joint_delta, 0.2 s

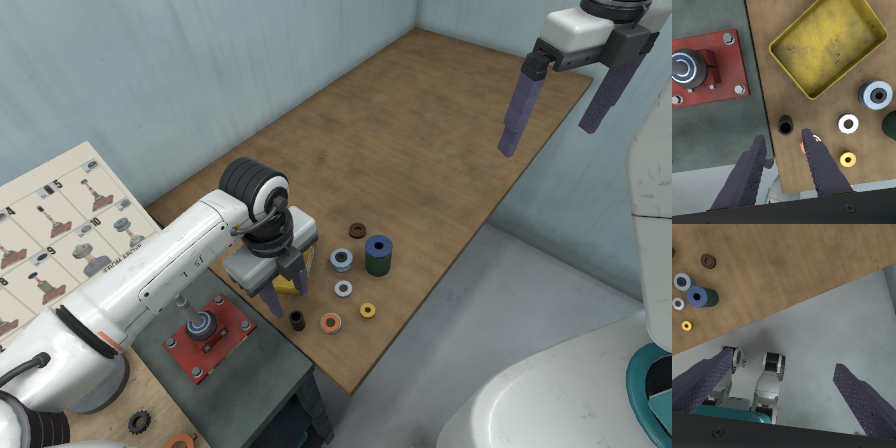R joints 151 27 -122 87 -39 97 -133, 410 -161 316, 0 0 -100, 0 -100 0, 128. L joints 122 58 -112 115 -72 89 -96, 398 265 112, -1 1 -100, 50 -87 -1, 46. Torso joints 306. Base. Camera 95 249 658, 61 -16 -78, -31 -95 -6

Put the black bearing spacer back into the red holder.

R500501500501500500500500 L467508489520466463511500 B500500500
